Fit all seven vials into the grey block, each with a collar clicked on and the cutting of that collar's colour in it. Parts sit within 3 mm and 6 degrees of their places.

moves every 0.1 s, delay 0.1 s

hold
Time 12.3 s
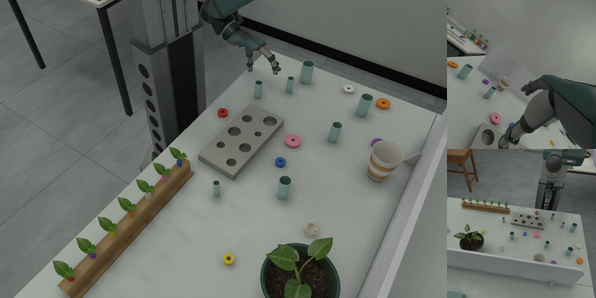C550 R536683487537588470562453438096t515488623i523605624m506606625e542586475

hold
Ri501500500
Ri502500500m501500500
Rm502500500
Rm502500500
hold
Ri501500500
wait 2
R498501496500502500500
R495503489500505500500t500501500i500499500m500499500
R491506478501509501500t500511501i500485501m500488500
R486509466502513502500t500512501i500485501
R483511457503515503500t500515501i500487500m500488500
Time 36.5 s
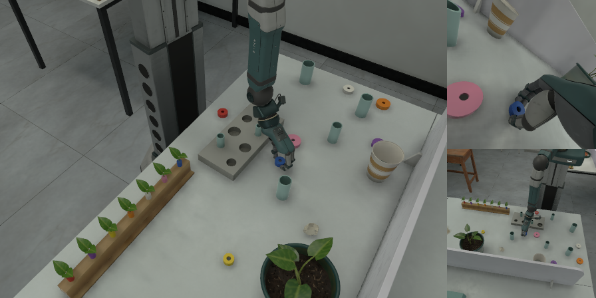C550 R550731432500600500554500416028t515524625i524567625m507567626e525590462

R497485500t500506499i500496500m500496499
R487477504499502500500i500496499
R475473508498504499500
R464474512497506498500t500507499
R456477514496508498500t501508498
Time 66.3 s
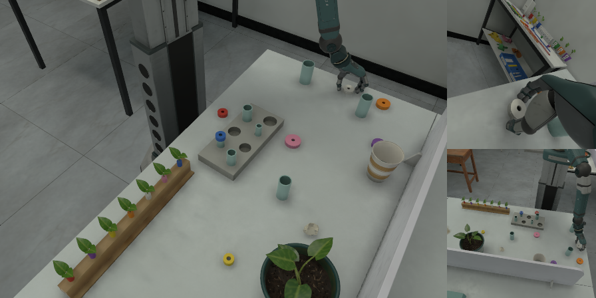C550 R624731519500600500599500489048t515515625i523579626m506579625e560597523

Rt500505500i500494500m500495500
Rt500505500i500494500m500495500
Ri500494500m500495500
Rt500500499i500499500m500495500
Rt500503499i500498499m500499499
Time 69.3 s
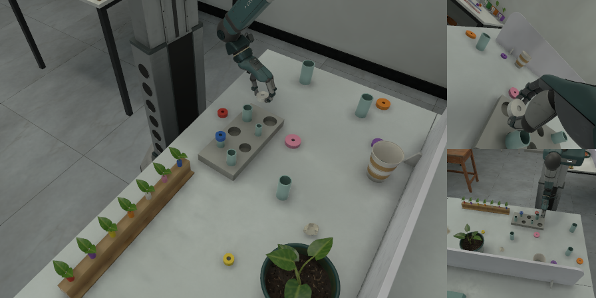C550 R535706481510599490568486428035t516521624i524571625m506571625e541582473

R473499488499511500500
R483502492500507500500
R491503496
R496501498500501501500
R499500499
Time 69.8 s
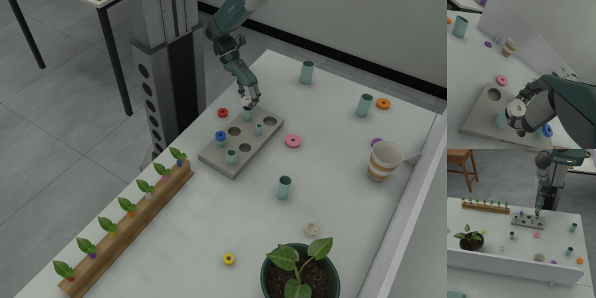C550 R525706476509599488557485419035t516521624i524571625m506571625e529584463

Rt500508499m500497499
R500501500
R500506500
R499511500
R500511500
R500508500
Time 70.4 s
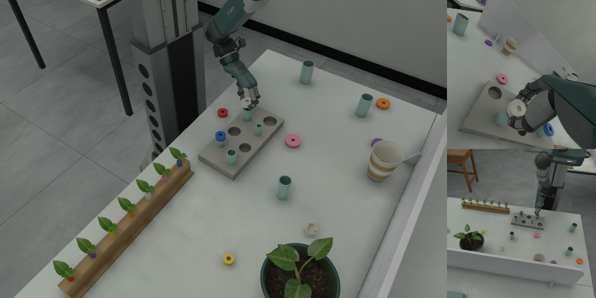C550 R524708476508599488557486419035t516521624i524571625m506571625e529586463

R501505498501500500500
R502503497502500501500
R502502497505500503500
R502503497508500505500
R501504498508500505500
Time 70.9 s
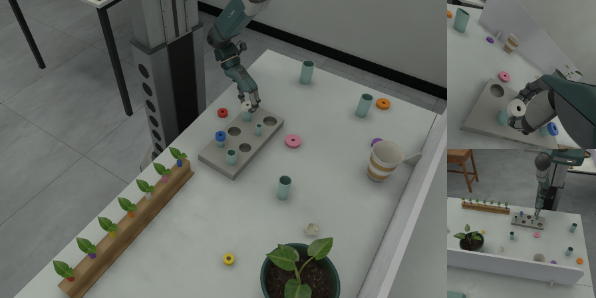C550 R525711476506599492557490419035t516521624i524571625m506571625e529586463

R500504499506500504500t499506499i499496499m500498499
Rt500502500i500499500m500499500
Rt500499500i500501500m500501500
R500500500t501497500i500503500m500503500
Rt500495500i500505500m500505500
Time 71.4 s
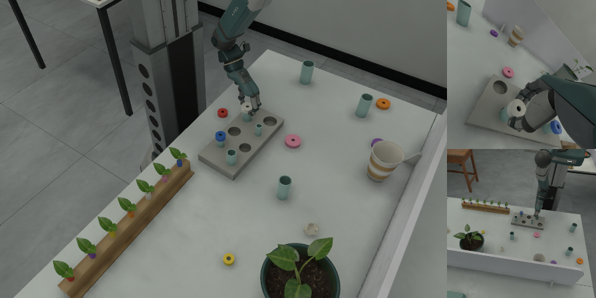C550 R525712475500600500557500418037t515520625i524571626m506572625e529582463

Rt500495500i500506500m500506500
Rt500498500m500504500
Ri500502500
R500499500
R500495500
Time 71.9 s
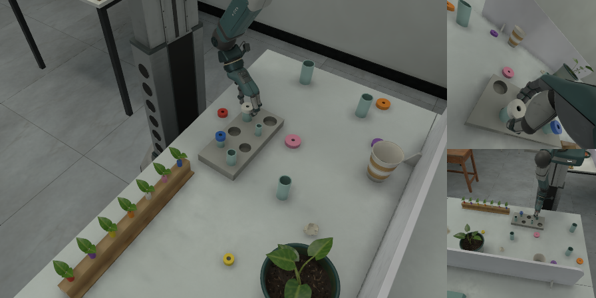C550 R525713475500600500557500418047t515515624i524578625m506578625e529582463

R500489500
R499487501
R499487501
R500492501
hold
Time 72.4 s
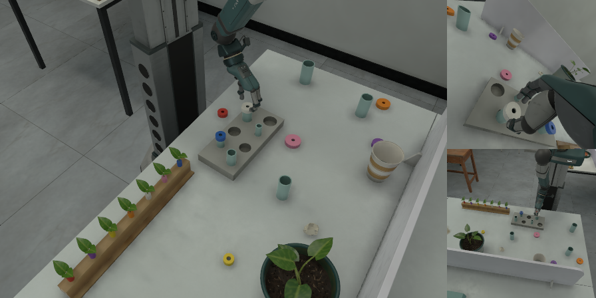C550 R525707476500600500557500418047t515516624i524578625m506578625e529577462

hold
Rt500507500i500494500m500494500
Rt500513500i500488500m500488500
Ri500488500m500488500
hold
Rt500504499i500497499m500498499
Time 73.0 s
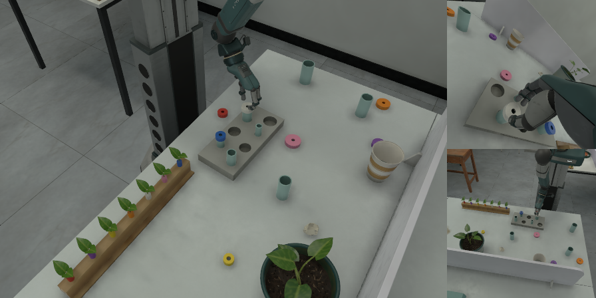C550 R525707476500600500557500418028t516526625i524568626m506568625e530577462

Rt500503500i500496500m500497500
Rt500501500i500498500m500499500
Rt500504499i499497500m500497500
Rt500501500i500499500m500499500
Rt500504499i500497499m500498499
Rt499500500i500499500m501500500
R500503500t500504499i500497499m500498499
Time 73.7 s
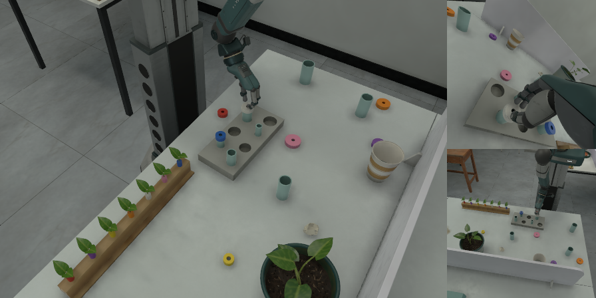C550 R525707476500600500557500418015t516532624i524561625m506563625e530577462

R500506500t500499500i500501500m500501500
R500508500t500503500i500499500m499499500
R500508500t500504499i500498500m500498500
R500507500
R499510500t500505499
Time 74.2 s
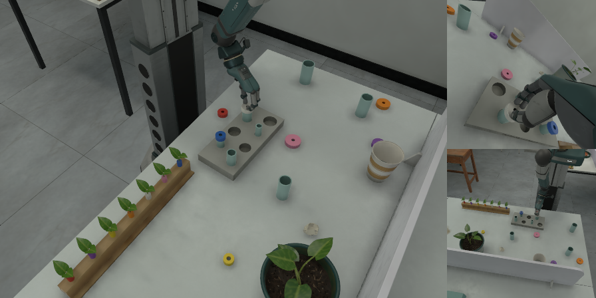C550 R525709476501600500557499418011t516534623i524560625m506561624e530579463

R499512500t500502500i499500500
R499514501t500500501i500501500
Rt500497501m500501501
R498512500i500502501
R498503500t499493502i500504502m500503502
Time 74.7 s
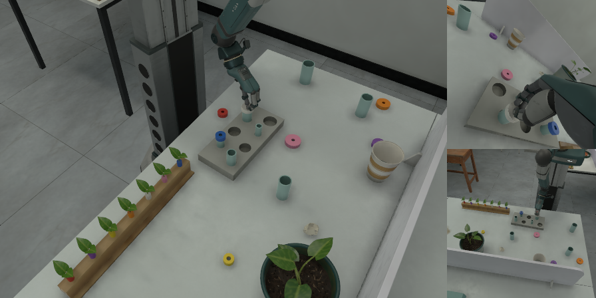C550 R525710476501600499557499418003t516540622i523557623m506559623e530580463

R498494500t499491503i501506502m500505502
R499493500t499491502i501506501m500505501
Rt500494501
Ri500502500
hold
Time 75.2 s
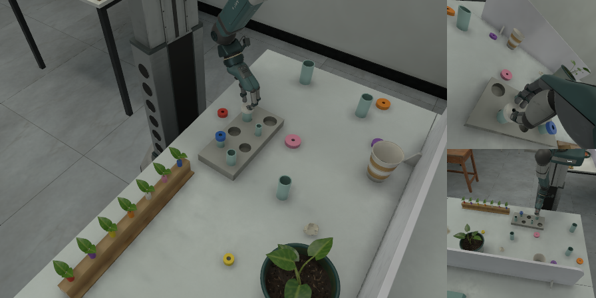C550 R525708476500600500557500418018t515530624i524563625m506564625e530578462

R499499500
R495497503
R489495507500502500500
R480492512500504500500
R473489516500506500500
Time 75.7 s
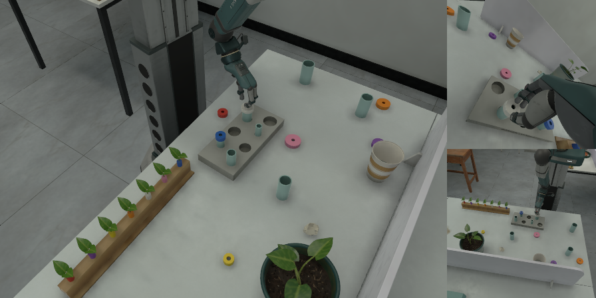C550 R522706478500600500556500417020t515529624i524564625m506564625e529578462

R471489518500507500500
R474491517500507500500
R481497512500505500500
R488502507500503500500
R494503503500502500500
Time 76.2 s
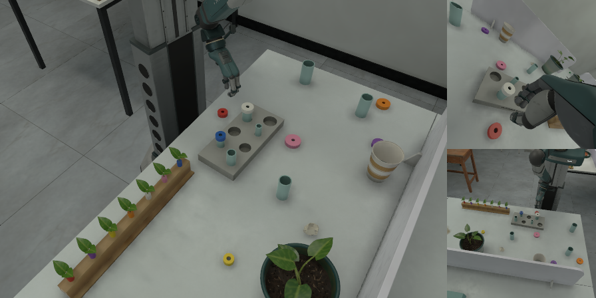C550 R509702486500600500546500411020t515529624i524564625m506564625e520583458

hold
hold
hold
R500502500
R500508500e500507500
R500516500e500515500
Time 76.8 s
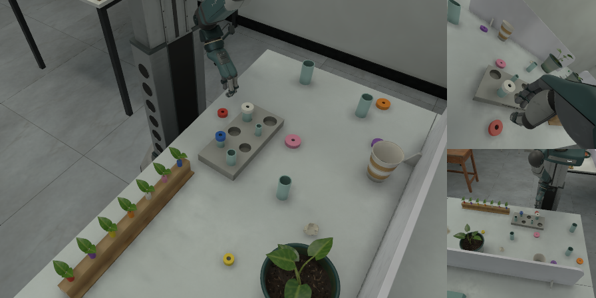C550 R508703486500600500545500411020t515529624i524564625m506564625e519585457

R500523500e500522500
R500524500e500523500
R500521500e500521500
R500519500e500519500
R500519500e500518500
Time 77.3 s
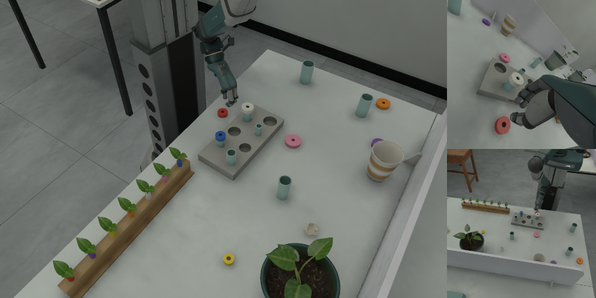C550 R508715486500600500545500411020t515529624i524564625m506564625e519595457

R500517500e500516500
R500514500e500514499
R500511500e501512498
R500506500
hold
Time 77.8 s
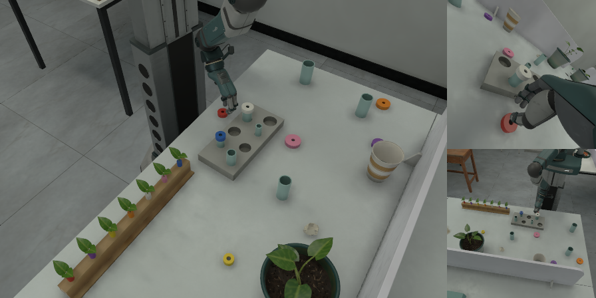C550 R508723486500600500545500411020t515529624i524564625m506564625e519604457

hold
hold
hold
R494499503500502500500t500488500i500512500m500513500
R489499506500503501500t500485500i500515500m500515500
R489503506500503501500t500487500
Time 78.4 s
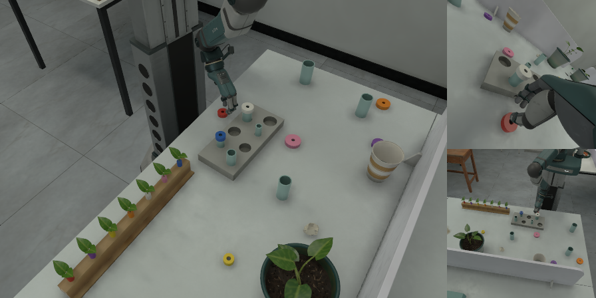C550 R507722487500600500544500410024t515528624i524566625m506566625e518605457

R492507505500503500500i500506500
R496505503
hold
hold
hold
